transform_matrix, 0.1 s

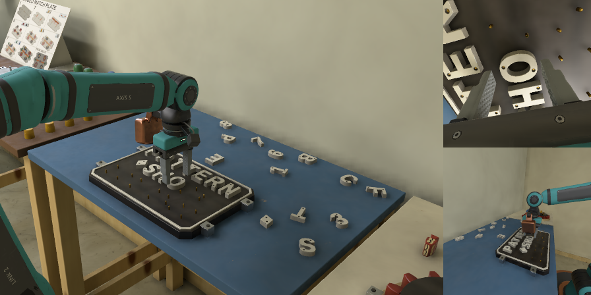R 438 -116 51, 0 0 -100, -91 40 0, 58. Camera -516 -557 652, 85 29 -44, 34 -94 4
matrix: -0.405 -0.914 0.004 0.438 -0.915 0.405 0.000 -0.116 -0.002 -0.004 -1.000 0.051; gripper: 0.058

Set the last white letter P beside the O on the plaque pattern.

matrix: -0.513 -0.858 0.003 0.470 -0.858 0.513 -0.001 -0.119 -0.001 -0.003 -1.000 0.066
